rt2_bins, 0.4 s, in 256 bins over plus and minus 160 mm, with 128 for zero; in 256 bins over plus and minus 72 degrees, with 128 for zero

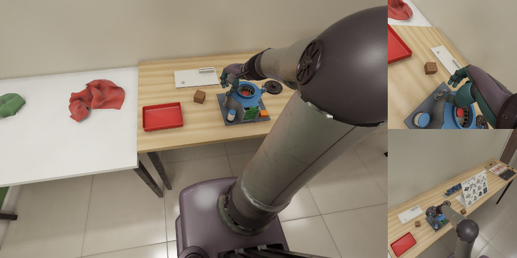R 497 -57 125, 5 2 -100, 94 35 5, 23, tips 15 27 125, 24 65 125, 6 66 125, -10 41 66, -22 39 60. Base. Camera 9 145 646, 51 -7 -85, -13 -99 0

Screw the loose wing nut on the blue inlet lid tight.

0 126 126 128 128 128 213 194 128 128 128 128 128 128 128 128 128 128 128 128 128 128 128 128 128 128
